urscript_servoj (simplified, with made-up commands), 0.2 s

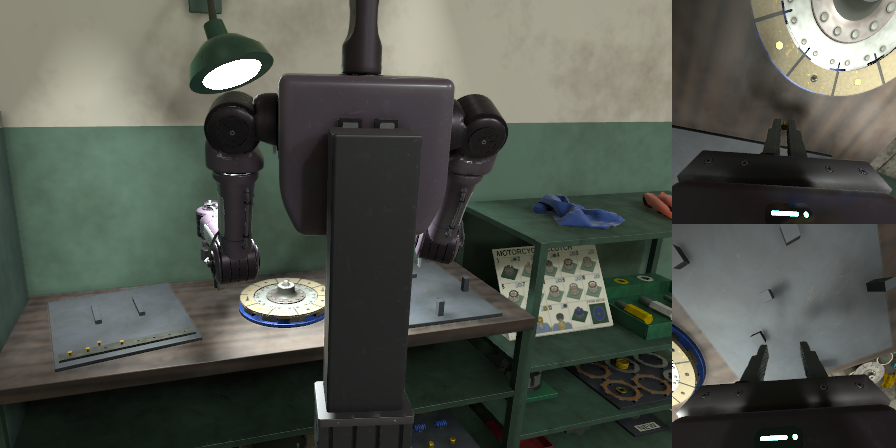R joints 22 -4 17 77 -55 -102 48, 537 -235 127, 0 0 -100, -14 -99 0, 45. L joints 11 2 17 84 -23 -95 -52, 495 317 83, 0 0 -100, -85 -53 0, 8. Torso joints 876. Base. Camera -927 139 689, 95 -10 -29, -9 -100 3
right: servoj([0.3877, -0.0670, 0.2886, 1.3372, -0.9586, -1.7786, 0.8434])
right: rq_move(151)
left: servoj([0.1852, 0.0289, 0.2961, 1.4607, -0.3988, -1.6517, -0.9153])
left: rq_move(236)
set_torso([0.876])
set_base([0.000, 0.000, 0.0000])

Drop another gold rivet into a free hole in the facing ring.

right: servoj([0.3873, -0.0675, 0.2894, 1.3377, -0.9588, -1.7790, 0.8430])
left: servoj([0.2821, 0.0358, 0.1818, 1.3404, -0.3527, -1.6242, -0.8486])
left: rq_move(255)
set_base([0.000, 0.000, -0.0003])
